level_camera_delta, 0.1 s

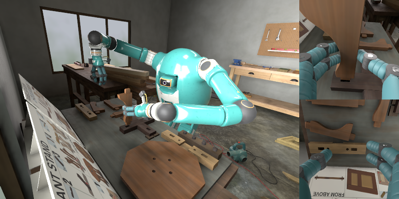R -286 230 844, 0 100 0, 74 0 -68, 56, tips 0 -37 145, 12 36 147, -12 37 147. L -80 305 651, -66 28 70, 73 1 69, 22, tips 0 19 144, 12 -20 146, -12 -20 146. Base. Camera 1248, 2 36 93, 100 -5 0

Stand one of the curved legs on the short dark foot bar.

R500500500500500500501t500500500i500500500m500500500 L500506503500497501485t500470483i500526489m500526489 B500500500
